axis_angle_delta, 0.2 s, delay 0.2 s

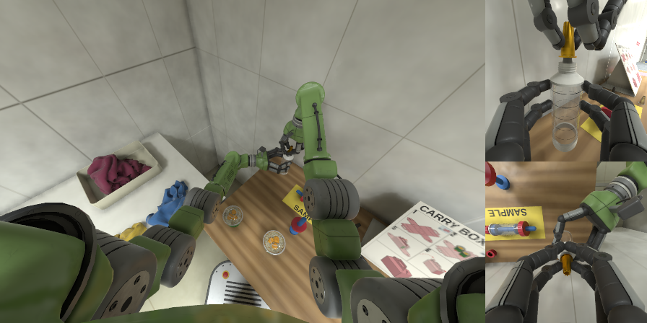R 589 -135 235, 0 3 -100, 61 79 3, 0, tips 18 -8 147, 18 5 146, -18 14 147, -18 -13 147. L 602 -144 151, 13 -99 1, -99 -13 1, 42, tips 18 29 146, 18 -29 146, -18 -29 146, -18 29 146. Base. Camera 109 8 762, 60 7 -80, 12 -99 0

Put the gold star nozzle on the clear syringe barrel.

right position: 0.0 0.0 -0.7; thumb: 0.0 0.2 -0.1; index: 0.0 -0.4 -0.2; middle: 0.0 -0.6 -0.2; ring: 0.0 0.6 -0.2
left position: 0.0 0.0 0.0; gripper: 2.7; thumb: 0.0 -1.0 -0.3; index: 0.0 1.5 -0.4; middle: 0.0 1.4 -0.3; ring: 0.0 -1.4 -0.4
base: 0.0 0.0 0.0
